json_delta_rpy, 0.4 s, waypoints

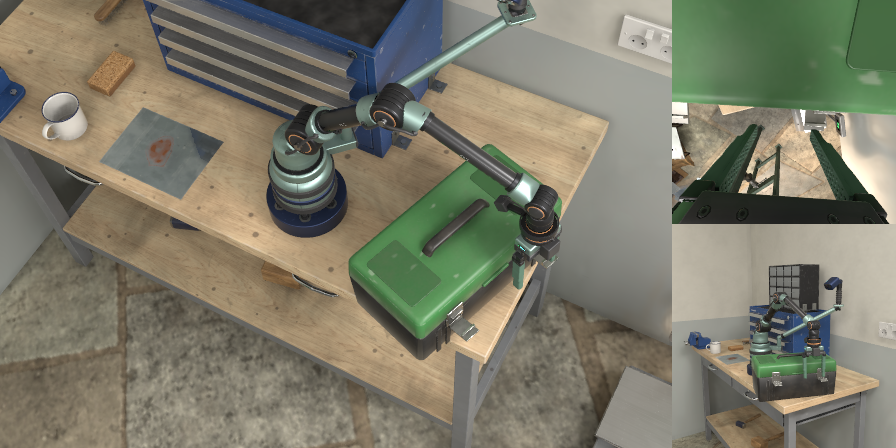R 367 371 133, 3 3 -100, -43 90 1, 77. Camera 1163 -93 1794, -52 7 -85, 26 96 -9

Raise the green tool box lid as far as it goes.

{"arm": {"position": {"x": 23.5, "y": -59.8, "z": 2.3}, "rotation": {"roll": -12.6, "pitch": 18.2, "yaw": 3.7}, "grip": 1.00}}
